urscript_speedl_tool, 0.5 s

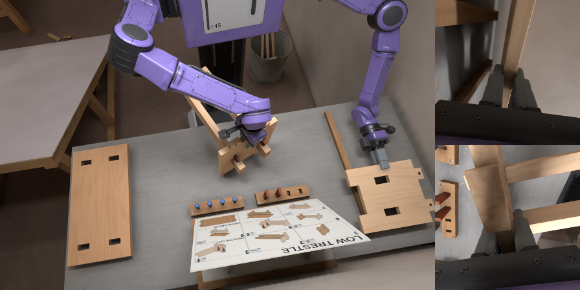R 68 818 360, -3 100 4, -54 -5 84, 23. L 559 942 304, 16 14 -98, 2 -99 -14, 18. Base. Camera 1031, -4 92 39, 100 4 0

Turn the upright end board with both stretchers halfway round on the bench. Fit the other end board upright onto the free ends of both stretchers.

speedl(in_tool([0.003, 0.001, 0.000, 0.00, -0.01, 0.07]), a=5) # right
rq_move(255) # right
speedl(in_tool([-0.001, 0.003, -0.002, 0.00, 0.00, 0.00]), a=5) # left
rq_move(254) # left
set_base([0.000, 0.000, 0.000])
